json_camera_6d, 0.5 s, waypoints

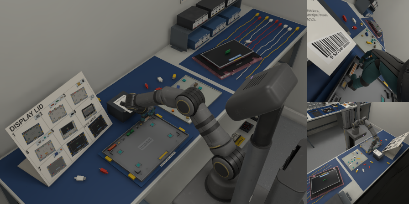R -27 79 1597, 0 74 68, 66 -51 55, 26, tips 13 13 91, 13 66 91, 6 36 62. Base. Camera 1169, 0 -73 -68
{"arm": {"position": [-0.027, 0.079, 1.597], "rotation": [-0.750, -0.446, 0.488, 0.661, -0.509, 0.551], "gripper": 0.026, "thumb": [0.013, 0.013, 0.091], "index": [0.013, 0.066, 0.091], "middle": [0.006, 0.036, 0.062]}, "base": [0.000, 0.000, 0.000]}

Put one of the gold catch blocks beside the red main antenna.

{"arm": {"position": [0.075, 0.057, 1.586], "rotation": [-0.234, -0.662, 0.712, 0.972, -0.158, 0.173], "gripper": 0.011, "thumb": [0.014, 0.022, 0.090], "index": [0.014, 0.058, 0.092], "middle": [0.006, 0.036, 0.063]}, "base": [0.000, 0.000, 0.000]}
